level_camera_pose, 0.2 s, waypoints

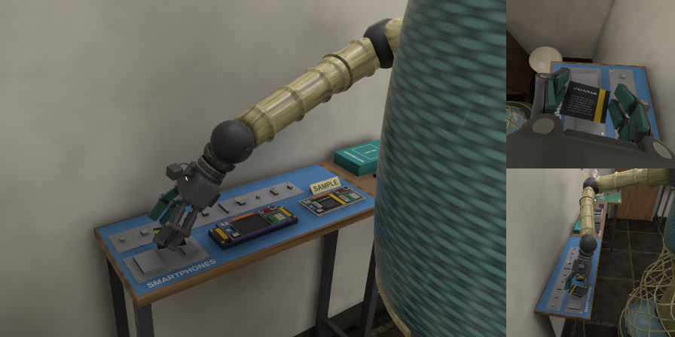R -171 556 805, -60 78 -18, -30 -1 95, 77. Camera 636, 1 46 89, 100 -2 0
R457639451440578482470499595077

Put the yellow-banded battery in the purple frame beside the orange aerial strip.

R462639455437577491485500599073
